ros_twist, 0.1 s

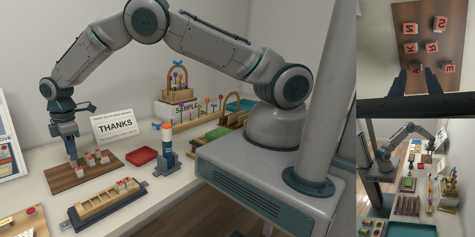R 521 449 55, 0 0 -100, -100 -1 0, 35. Base. Camera -141 550 385, 71 -62 -34, -66 -75 0

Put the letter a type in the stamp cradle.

twist: {linear: {x: -0.014, y: 0.005, z: -0.004}, angular: {x: 0.00, y: 0.00, z: 0.00}}
gripper: {position: 0.035}
cmd_vel: {linear: {x: 0.000, y: 0.000}, angular: {z: 0.00}}
